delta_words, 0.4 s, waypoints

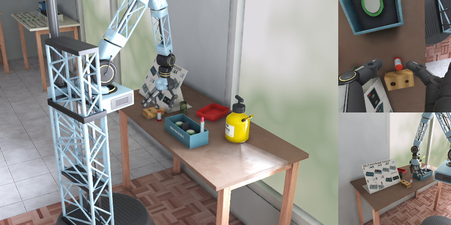R -32 954 2235, -4 100 -2, -96 -5 -27, 54, tips 0 -40 176, 30 125 157, 0 38 178, -30 121 160. Base. Camera 1855, 0 41 91, 100 0 0

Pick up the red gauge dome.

R left 27 down 25 away 33 ccw 3 open 1t500499500i500499500m500500500r500504496 B500500500
